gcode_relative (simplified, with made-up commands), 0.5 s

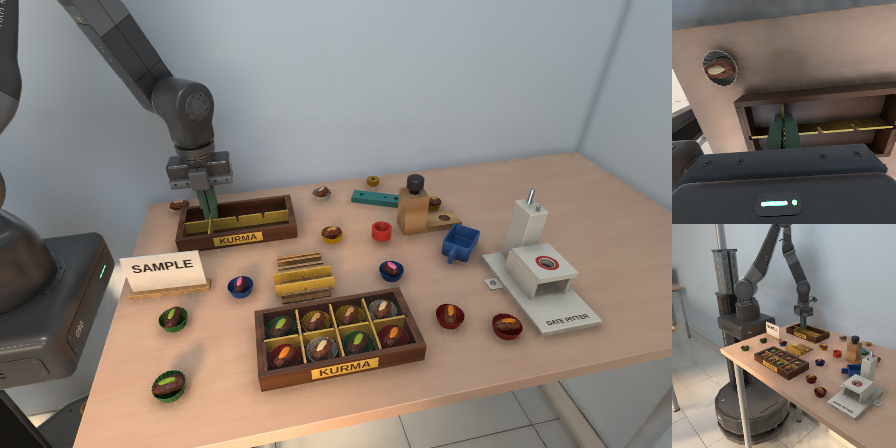R 352 181 833, 0 0 -100, 100 0 0, 2. Base. Camera 475 -540 1286, 15 80 -58, 98 -20 -2

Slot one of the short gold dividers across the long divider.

G91 G1 X0.4 Y0.6 Z-3.8 A0.0 B0.0 C0.5 S16.0
